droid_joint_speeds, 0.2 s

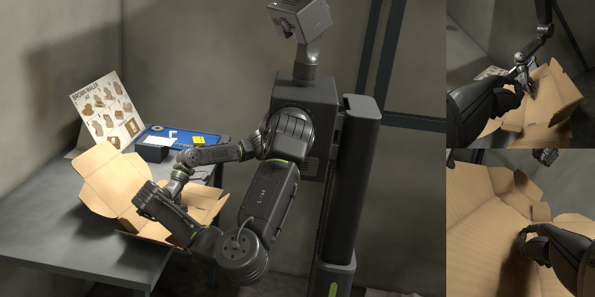R joints 13 32 -39 102 62 -54 -37, 415 -62 860, 1 17 -99, 37 91 16, 0, tips 28 65 79, 26 91 102, 4 34 54, -8 31 50, -19 32 45. L joints 13 57 -28 118 100 -56 -52, 382 144 994, 1 -35 -94, -18 92 -34, 0, tips 27 -66 79, 24 -92 102, 4 -33 54, -8 -31 50, -18 -32 46. Torso joints 829. Base. Camera 82 1271 1699, 12 -91 -39, -98 -16 7

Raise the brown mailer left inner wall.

[0.09, -0.05, 0.00, -0.13, 0.05, -0.02, -0.07, 1.00, 0.000, 0.000, 0.000, 0.000, 0.000, 0.000, 0.000, 0.000, 0.000, 0.000, 0.000, 0.000, 0.000, 0.000, 0.000, 0.72, -0.61, -0.58, -0.40, -0.83, -0.40, 0.61, 1.00, 0.000, 0.000, 0.000, 0.000, 0.000, 0.000, 0.000, 0.000, 0.000, 0.000, 0.000, 0.000, 0.000, 0.000, 0.000, 0.000, 0.000, 0.000, 0.00]
